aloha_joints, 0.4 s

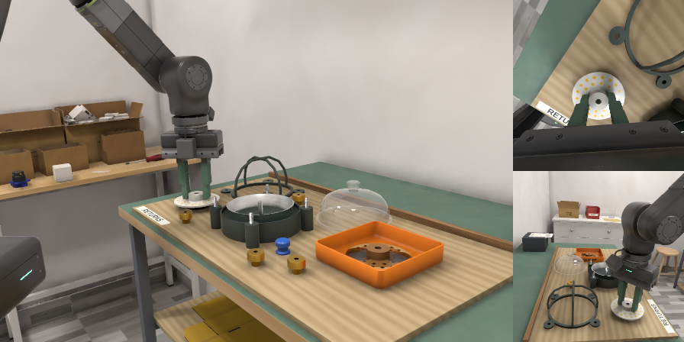R joints -46 39 98 0 43 -38, 415 270 38, 0 0 -100, 99 -11 0, 31. Torso joints 413. Camera 616 -608 298, -9 97 -24, 100 8 -5
[-0.795, 0.678, 1.714, 0.002, 0.747, -0.666, 0.28, 0.413]

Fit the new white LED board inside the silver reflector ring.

[-0.714, 0.616, 1.667, 0.002, 0.855, -0.747, 0.23, 0.413]
